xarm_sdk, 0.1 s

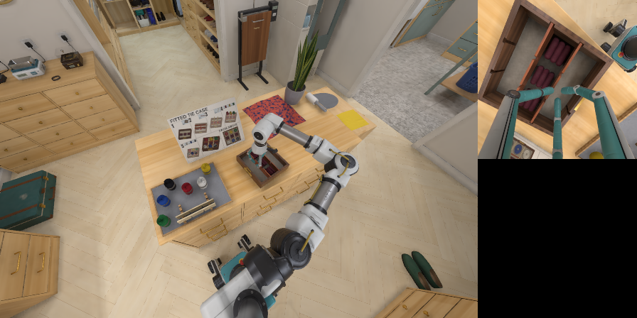R 470 -414 73, 1 -1 -100, -6 100 -1, 18, tips 0 -15 200, 13 8 199, -13 8 199. Camera 119 -49 926, 43 -29 -85, -56 -83 0
arm.set_servo_cartesian([469.6, -413.7, 72.9, -179.2, 0.4, -176.3])
arm.set_gripper_position(85)
arm.move_thumb(0.0, -15.3, 199.7)
arm.move_index(13.0, 8.1, 199.5)
arm.move_middle(-12.6, 8.0, 199.1)

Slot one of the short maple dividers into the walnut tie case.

arm.set_servo_cartesian([466.6, -360.1, 80.4, -179.3, 0.4, -166.3])
arm.set_gripper_position(86)
arm.move_thumb(0.0, -15.0, 199.7)
arm.move_index(13.0, 8.0, 199.5)
arm.move_middle(-13.6, 8.9, 198.7)
